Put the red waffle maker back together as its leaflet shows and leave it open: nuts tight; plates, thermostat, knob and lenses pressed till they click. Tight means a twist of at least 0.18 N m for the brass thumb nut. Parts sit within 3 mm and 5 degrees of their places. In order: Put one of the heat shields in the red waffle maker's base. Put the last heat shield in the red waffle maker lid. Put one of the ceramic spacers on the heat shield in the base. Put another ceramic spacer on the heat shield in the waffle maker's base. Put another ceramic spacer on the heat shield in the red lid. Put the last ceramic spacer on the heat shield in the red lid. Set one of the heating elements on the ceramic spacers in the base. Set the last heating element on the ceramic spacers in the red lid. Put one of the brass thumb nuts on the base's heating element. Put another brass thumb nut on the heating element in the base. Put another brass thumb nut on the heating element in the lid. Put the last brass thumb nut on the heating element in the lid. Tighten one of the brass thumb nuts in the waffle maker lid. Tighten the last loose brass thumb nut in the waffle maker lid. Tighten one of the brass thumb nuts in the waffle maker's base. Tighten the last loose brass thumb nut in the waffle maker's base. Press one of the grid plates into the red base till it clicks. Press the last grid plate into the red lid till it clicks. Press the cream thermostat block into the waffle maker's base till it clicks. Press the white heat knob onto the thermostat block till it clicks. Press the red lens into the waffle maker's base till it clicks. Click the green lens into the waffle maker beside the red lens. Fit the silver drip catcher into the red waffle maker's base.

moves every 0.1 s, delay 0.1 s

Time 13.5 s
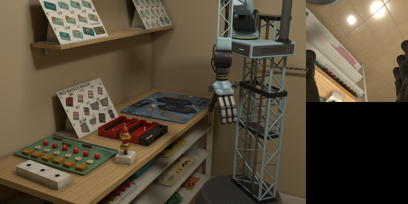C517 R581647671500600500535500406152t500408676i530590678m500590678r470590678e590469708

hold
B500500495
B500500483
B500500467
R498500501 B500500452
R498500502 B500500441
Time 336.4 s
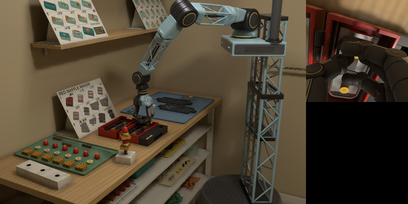C517 R485691761506600498596494474008t500483676i530484652m500514678r470484652e538528726

hold
R500500500500488500500
R500500500500474500500
R500500500500461500500
R500500501500455500500
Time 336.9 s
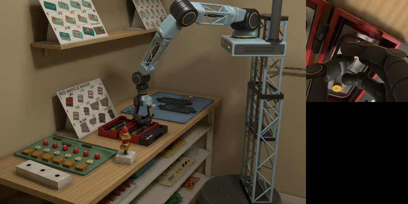C517 R485691761506600500600494506008t500483676i530484652m500514678r470484652e537527728

R500500501500451500500
R500500500500450500500e497493506
R500500500500450500500
R501500500500451500500
R501500500500450500500
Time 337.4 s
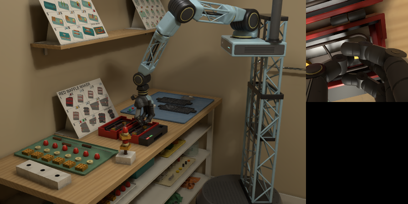C517 R485691761504600505559494580008t500483676i530484652m500514678r470484652e534522733

R500500500500449500500
R499499500500448500500
R500499500500449500500
R501500501500449500500
R501500501500448500500
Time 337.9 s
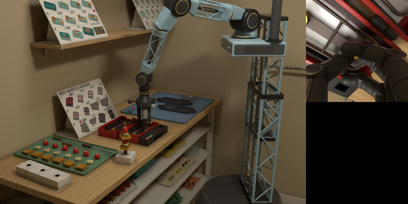C517 R484691761498600506472494596008t500483676i530484652m500514678r470484652e529515744

R501500501500448499500
R500500500500448499500
R500500500499448500500
R500500501499448500500
R500499501499449499500
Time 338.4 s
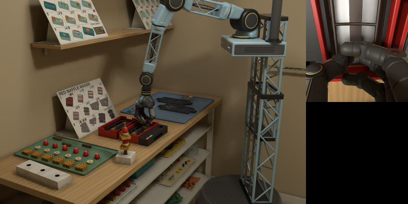C517 R484691761494600502406493535008t500483676i530484652m500514678r470484652e522512760

R500500500500449499500
R500500500500449500500
R500500501499448500500
R500499502499448499500
R500500502499449499500
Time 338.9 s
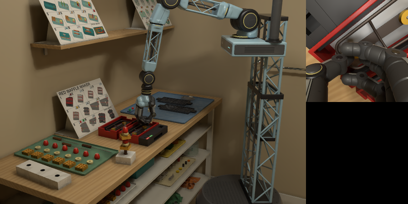C517 R484690762495600497416494446008t500483676i530484652m500514678r470484652e518511774

R500500500500449500500
R500500500500448500500
R500500500499448499500
R499500501499449499500
R499500501499449500500
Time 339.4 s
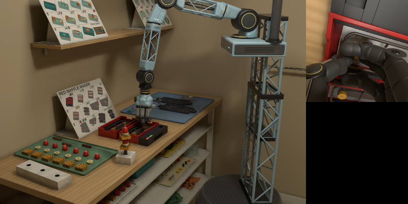C517 R484690762500600494492494400008t500483676i530484652m500514678r470484652e515513790

R500500499500448500500
R500500500500448500500
R499500500500449500500
R500500501499449499500
R500500499499449499500
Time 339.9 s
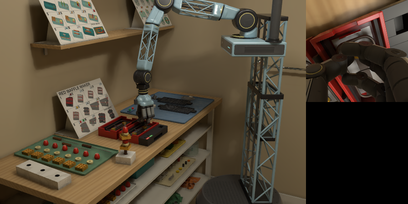C517 R484690762505600496575494434008t500483676i530484652m500514678r470484652e513519806

R500500500500463500500
R500500499500483500500
R500500499500496500500
R500500500
hold
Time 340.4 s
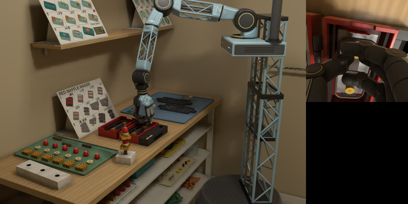C517 R484690762506600498593494463008t500483676i530484652m500514678r470484652e513522810

R501503499
R501508499
R501510499500502500500
R500508500500505500500
R499506500500514501500
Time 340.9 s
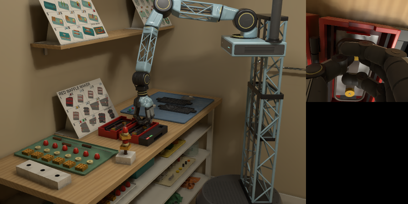C517 R484692761506600498591494460007t500483676i530484652m500513677r470484652e512524809

R499506500500524500500
R500506501500536500500
R500506501500545500500
R500506501501551501500
R500506501501552500500
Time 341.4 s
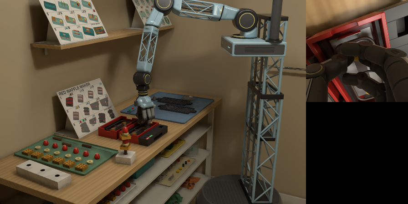C517 R484693761503600494549493413007t500483676i530484652m500513676r470484652e513519801

R500506501501553500500
R500506501501553500500
R500506501501553500500
R500506501501552500500
R500506501501552500500
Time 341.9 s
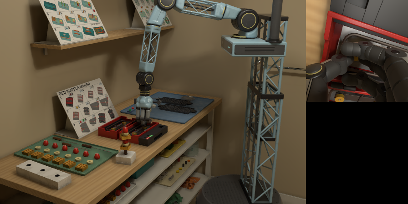C517 R484693761497600494461493408007t500482676i530484652m500513676r470484652e515515785

R501506501501553500500
R501506501501553500500
R501506501501553500500
R501506501501553500500
R501506501500553500500
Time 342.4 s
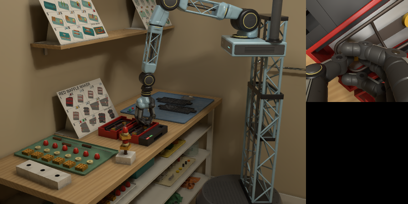C517 R484693761494600498403493476007t500482676i530484652m500513676r470484652e519513770

R501506501500552500500
R501506501500552499500
R501506500501553499500
R501506500501553500500
R501506500501552500500
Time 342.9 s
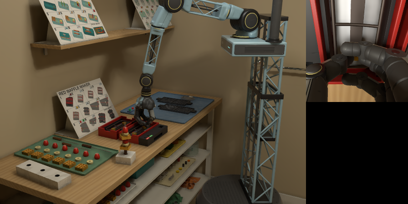C517 R484693761495600504423494563007t500482676i530484652m500513676r470484652e523515756

R500506500500552500500
R500506500500553500500
R500506500500553500500
R500506500500553500500
R500506500500552500500
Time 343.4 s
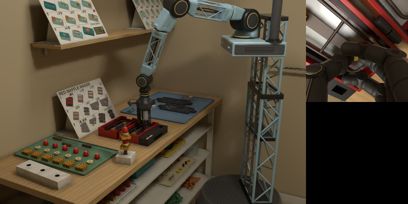C517 R485693761500600506503494600007t500482676i530484652m500513676r470484652e530520741

R500506500500552500500
R500505500500552500500
R500500500500538500500
R500494500500518500500
R500492500
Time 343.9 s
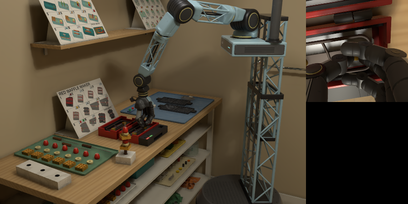C517 R485692761505600504567494574008t500483676i530484652m500514677r470484652e534524732

R500493500
hold
hold
R499501500501488500500
R500501500500475500500e498497504
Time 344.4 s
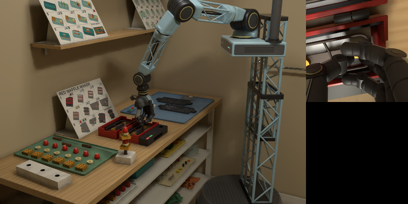C517 R485691761504600505563494577008t500483676i530484652m500514678r470484652e534522732

R500501500500462500500
R500500501500454500500
R500499501500449500500
R500500500500448500500
R501500500500449500500
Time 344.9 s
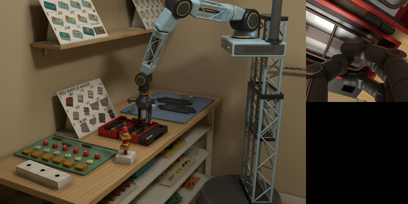C517 R484691761499600506488493599008t500483676i530484652m500514678r470484652e530517741

R500500500500449500500
R500500501499449499500
R500500501499449499500
R500500501499449500500
R501500500500449500500
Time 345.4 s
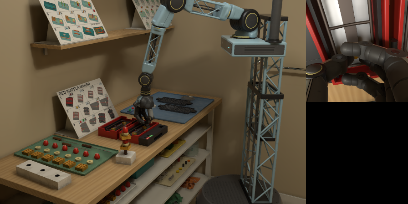C517 R484691761495600503414494551008t500483676i530484652m500514678r470484652e523512757

R500500500500449500500
R500500500499449499500
R500500501499449499500
R500500502499449500500
R500500500499449500500
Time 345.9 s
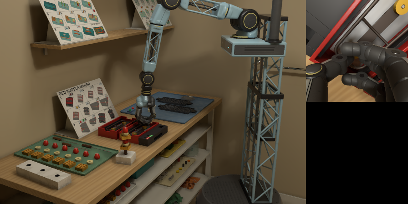C517 R484691761494600498407494463008t500483676i530484652m500514678r470484652e519511771

R500501500500453500500
R500503501500470500500
R500506500500488500500
R500507500
R500506500
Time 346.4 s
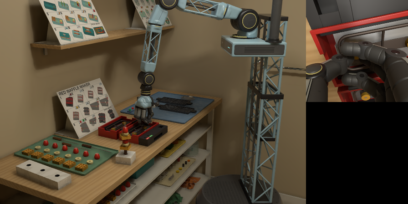C517 R484693761496600496434494426008t500483676i530484652m500514678r470484652e517514778

hold
R500503500
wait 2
Rt500524488m500483492
Rt500526487
hold
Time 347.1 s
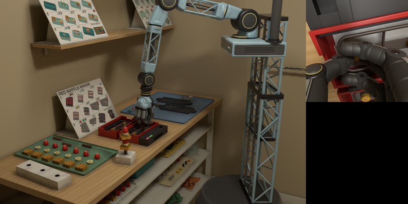C517 R484693761496600496433494426003t500487674i530484652m500514677r470484652e517514778

Rm500482492
Rt500520489m500481492
hold
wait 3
R500503499500513499500
R501503499500526500500
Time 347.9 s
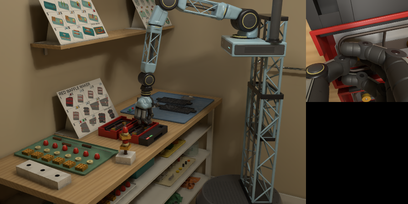C517 R484693762496600496429494429004t500488674i530484652m500515677r470484652e517514777

R501503499500539500500
R501503498500547500500
R501503498500552499500
R501503498500552500500
R500503498500552500500
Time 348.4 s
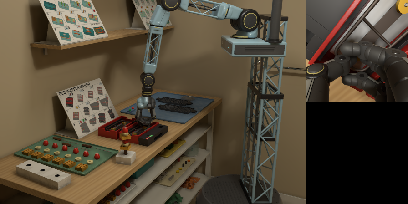C517 R485693761493600500400493501004t500489674i530484652m500516677r470484652e520513766

R500503498500552500500
R499503498500552499500
R499502498500551499500
R499502498500543500500
R499502498500534500500
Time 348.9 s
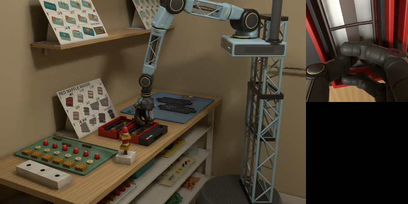C517 R485693761496600505435494576004t500489674i530484652m500516678r470484652e525516751

R499502499500528500500
R499502499500527500500
R499502500500527501500
R499502500500528501500
R499502500499528500500
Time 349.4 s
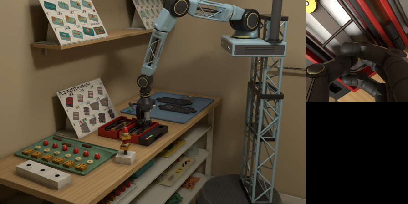C517 R485693760498600506477493597004t500490673i530484652m500517678r470484652e529518742

R499502501499527500500
R500503501500527500500
R501503501500528500500
R501503501500528500500
R501502501500527500500
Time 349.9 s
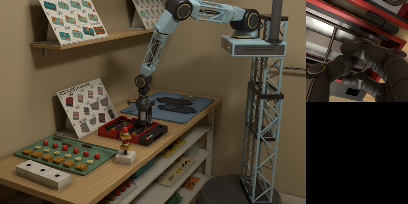C517 R484693760502600506523494597002t500491673i530484652m500517678r470484652e532522736

R501502501500527500500
R501502501500527500500
R501502501500521500500
R501502501500515500500
R500500500500499500500
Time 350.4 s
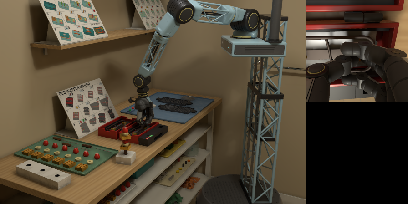C517 R484693760504600505556494583002t500491673i530484652m500517678r470484652e534525732

hold
hold
hold
hold
R501501501500507500500
R501502501500514501500
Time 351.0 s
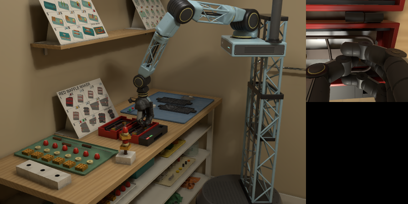C517 R484693760504600505552493585002t500491672i530484652m500517678r470484652e534525732

R501502501500516501500
R502502501500513500500
R501502501499508500500
hold
R502503501500502500500
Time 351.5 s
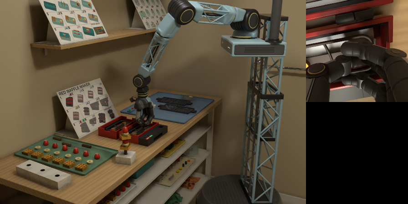C517 R484693760504600504567494574003t500491673i530484652m500517678r470484652e535525731

hold
hold
R502502501t500513493m500484494
Rt500505498m500494498
R502501501t500499500m500501500
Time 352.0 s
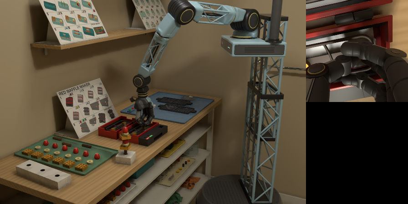C517 R484693760504600505568494573003t500491673i530484652m500517678r470484652e535526731

R501500501i500501500r500501500
R501499501t500499500m500502500
R501495500t500499500i500502501m500503500r500502501
R500486500t500493501i500512511m500504500r500513511
R500477500t500491501i500515512m500502500r500515512
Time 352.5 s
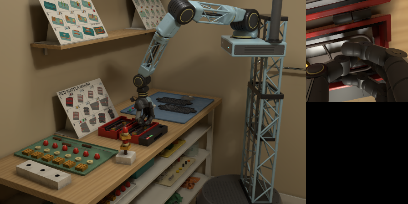C517 R484692761504600505568494573007t500489673i530486653m500519678r470485653e535523731

R500475500t500491502i500521516r500521516
R500478500t500494502i500516511r500516511
R500487500i500515510r500515510
Rt500497501i500513508r500513508
R500499500i500510506r500510506
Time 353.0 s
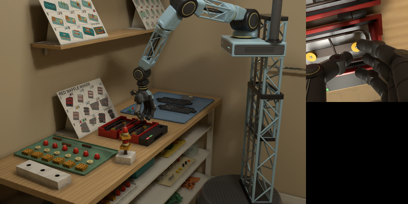C517 R484682760504600505568494573018t500479675i530511673m500521678r470511673e537516730

Ri500506503r500506503
Ri500503501r500503501
Ri500502501
Rt500496501i500507502m500503501r500507502
Rt500480506i500524506m500520505r500524506
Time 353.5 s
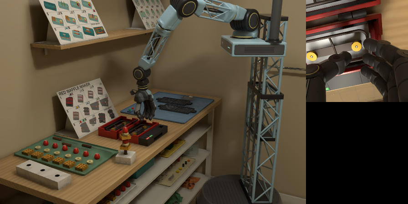C517 R484682760504600505568494573021t500477676i530521678m500521678r470521678e538516730

Rt500460507i500570499m500545506r500570499
Rt500444502i500581488m500554501r500581488
Rt500449495i500566480m500549494r500567480
Ri500534483r500535483
Rt500482494i500517489r500517489
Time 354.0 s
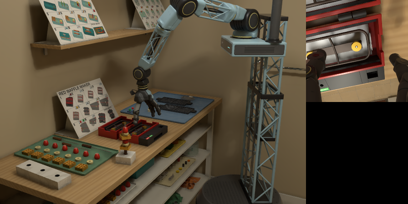C517 R484682760504600505568494573146t500417679i530611667m500585680r470611667e538516730

Rt500491497i500511492r500512491
Ri500508494r500509493
R501496502500501500500t500501499i500507495m500496500r500506495
R502488505500502500500t500506500m500493500
R505484511500504500500t500509500m500490500
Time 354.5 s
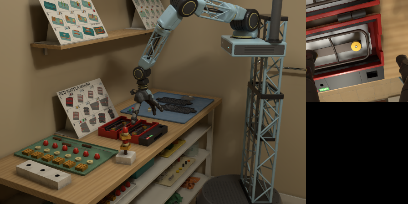C517 R485680761504600505569494572150t500412676i530624657m500585678r470624657e538514730

R509487518500506500500t500510500m500490500e500488505
R512493523500508500500t500510500m500490500e498491507
R513497524500508499500t500508500m500490500e495493510
R513499524500509499500t500506499m500490500e493494513
R512499525501509499500t500506499m500489500e493495513
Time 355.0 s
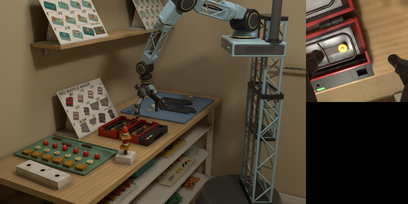C517 R490676772505600504578494562121t500425677i530625657m500569678r470625657e536509735

R513500525501509499500t500507499m500489500e493497513
R513500524500508499500t500508500m500489500e492497514
R514501525500508499500t500508500m500489500
R513501526501508500500t500509500m500489500
R513501525501509500500t500509500m500488496
